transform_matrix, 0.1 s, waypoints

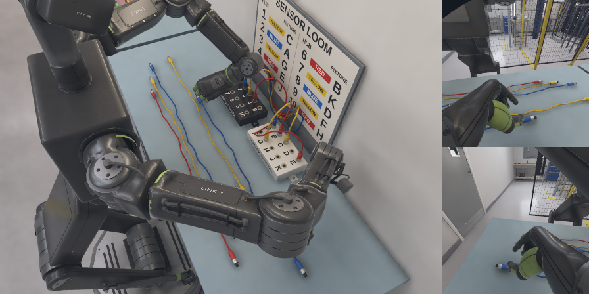R 384 -409 95, -6 -58 -81, -99 12 -1, 12, tips 15 28 124, 15 66 126, 7 43 74, -10 41 66, -21 39 60. L 381 201 93, -6 59 -81, 99 11 1, 12, tips 15 -28 124, 15 -66 126, 6 -44 74, -10 -40 66, -22 -40 59. Base. Camera 76 -614 896, 26 55 -79, 91 -42 0
right matrix: -0.105 -0.993 -0.058 0.384 -0.804 0.119 -0.583 -0.409 0.585 -0.015 -0.811 0.095; gripper: 0.012; thumb: 0.015 0.028 0.124; index: 0.015 0.066 0.126; middle: 0.007 0.043 0.074; ring: -0.010 0.041 0.066; little: -0.021 0.039 0.060
left matrix: -0.091 0.994 -0.056 0.381 0.804 0.106 0.585 0.201 0.588 0.009 -0.809 0.093; gripper: 0.012; thumb: 0.015 -0.028 0.124; index: 0.015 -0.066 0.126; middle: 0.006 -0.044 0.074; ring: -0.010 -0.040 0.066; little: -0.022 -0.040 0.059
base: 0.000 0.000 0.000

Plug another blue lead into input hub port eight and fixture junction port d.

right matrix: 0.001 -0.998 -0.070 0.387 -0.764 0.045 -0.644 -0.413 0.645 0.054 -0.762 0.069; index: 0.015 0.066 0.125; ring: -0.010 0.041 0.065; little: -0.021 0.039 0.059
left matrix: 0.013 0.997 -0.070 0.384 0.764 0.036 0.645 0.205 0.646 -0.062 -0.761 0.067; index: 0.015 -0.067 0.126; middle: 0.006 -0.043 0.073; little: -0.021 -0.040 0.059
